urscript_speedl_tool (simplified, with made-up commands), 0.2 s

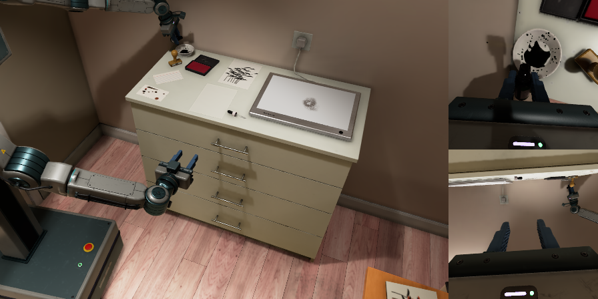R -105 897 845, 36 8 93, -93 3 36, 46. L -213 937 1677, 29 93 23, -27 32 -91, 24. Camera 1865, 1 71 70, 100 -2 0

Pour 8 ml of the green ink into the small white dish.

right: speedl(in_tool([0.000, 0.000, 0.000, 0.00, 0.00, 0.00]), a=5)
right: rq_move(147)
left: speedl(in_tool([0.000, 0.000, 0.000, 0.00, 0.00, 0.00]), a=5)
left: rq_move(255)
